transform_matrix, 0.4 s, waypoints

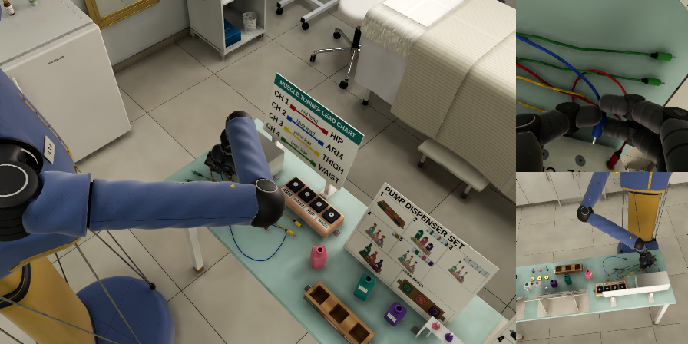R 648 147 880, -10 27 -96, -71 66 25, 0, tips 0 -12 159, 15 6 159, -15 11 161. Base. Camera 344 -920 2337, 24 55 -80, 92 -39 0
matrix: -0.697 -0.711 -0.097 0.648 -0.706 0.656 0.265 0.147 -0.125 0.253 -0.959 0.880; gripper: 0.000; thumb: 0.000 -0.012 0.159; index: 0.015 0.006 0.159; middle: -0.015 0.011 0.161
base: 0.000 0.000 0.000

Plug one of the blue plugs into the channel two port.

matrix: -0.863 -0.494 -0.106 0.673 -0.500 0.804 0.323 0.180 -0.074 0.332 -0.940 0.861; thumb: 0.000 0.006 0.147; index: 0.015 -0.005 0.152; middle: -0.015 -0.006 0.151
